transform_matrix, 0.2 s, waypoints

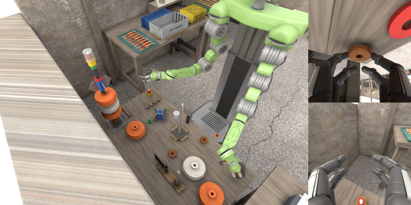R 506 -509 243, 42 -85 -30, -90 -44 0, 62, tips 18 -39 146, 18 39 146, -18 39 147, -18 -39 147. L 472 477 36, -30 51 -81, -86 -51 0, 49, tips 18 32 147, 18 -33 146, -18 -12 142, -18 13 142. Base. Camera 1093 457 1235, -36 -52 -77, -78 62 -6
right matrix: 0.131 -0.896 0.424 0.506 -0.274 -0.444 -0.853 -0.509 0.953 -0.004 -0.304 0.243; gripper: 0.062; thumb: 0.018 -0.039 0.146; index: 0.018 0.039 0.146; middle: -0.018 0.039 0.147; ring: -0.018 -0.039 0.147
left matrix: 0.407 -0.862 -0.302 0.472 -0.698 -0.507 0.506 0.477 -0.590 0.004 -0.808 0.036; gripper: 0.049; thumb: 0.018 0.032 0.147; index: 0.018 -0.033 0.146; middle: -0.018 -0.012 0.142; ring: -0.018 0.013 0.142
base: 0.000 0.000 0.000

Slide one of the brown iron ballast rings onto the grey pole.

right matrix: 0.131 -0.893 0.431 0.506 -0.271 -0.450 -0.851 -0.509 0.954 -0.006 -0.301 0.243; ring: -0.018 -0.040 0.147
left matrix: 0.293 -0.930 -0.221 0.489 -0.749 -0.367 0.552 0.409 -0.594 0.004 -0.804 0.115; gripper: 0.035; thumb: 0.018 0.017 0.143; index: 0.018 -0.011 0.141
